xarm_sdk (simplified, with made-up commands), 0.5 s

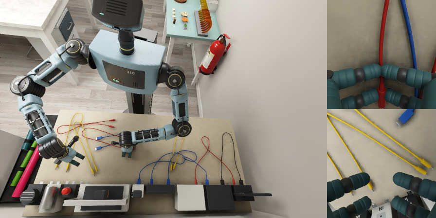R 497 -180 101, -1 0 -100, 22 98 0, 26, tips 19 -21 109, 19 21 109, -19 21 109, -19 -21 109. L 363 70 -9, 1 0 -100, -99 -15 0, 0, tips 19 5 108, 19 -7 108, -19 -10 107, -19 11 107. Base. Camera 549 212 984, -47 1 -88, -22 97 13
right.set_servo_cartesian([497.4, -179.5, 101.0, -180.0, -0.3, 167.3])
right.set_gripper_position(201)
right.move_thumb(18.6, -21.3, 109.3)
right.move_index(18.6, 21.4, 108.9)
right.move_middle(-18.6, 21.2, 109.1)
right.move_ring(-18.6, -21.3, 109.2)
left.set_servo_cartesian([363.5, 69.8, -9.2, -179.7, -0.2, -81.5])
left.set_gripper_position(0)
left.move_thumb(18.6, 5.0, 107.7)
left.move_index(18.6, -7.0, 107.5)
left.move_middle(-18.6, -10.4, 107.4)
left.move_ring(-18.6, 11.0, 107.3)
base.move(0.0, 0.0, 0.0)

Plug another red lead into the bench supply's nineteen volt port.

right.set_servo_cartesian([497.6, -179.3, 100.9, -179.9, -0.3, 167.3])
right.set_gripper_position(203)
right.move_thumb(18.6, -21.2, 109.4)
right.move_index(18.6, 22.4, 108.4)
right.move_middle(-18.6, 21.0, 109.0)
right.move_ring(-18.6, -21.0, 109.0)
left.set_servo_cartesian([365.7, 86.7, 82.8, -179.9, -0.2, -94.2])
left.set_gripper_position(3)
left.move_thumb(18.6, -1.3, 103.2)
left.move_index(18.6, 2.5, 100.6)
left.move_middle(-18.6, -0.8, 101.1)
left.move_ring(-18.6, 1.5, 101.0)
base.move(0.2, 0.1, 0.0)
